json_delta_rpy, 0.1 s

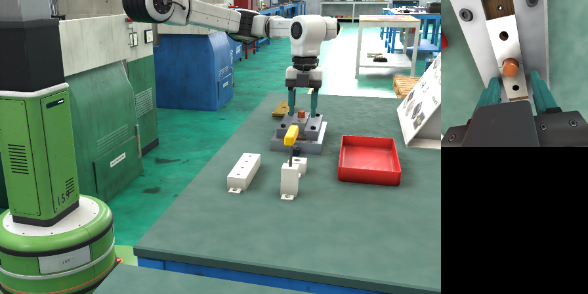R 750 68 76, 0 0 -100, -100 -2 0, 49. Base. Camera 911 -1238 398, -28 91 -31, 96 29 -1

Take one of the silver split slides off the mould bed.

{"arm": {"position": {"x": 0.1, "y": -0.1, "z": -0.9}}}
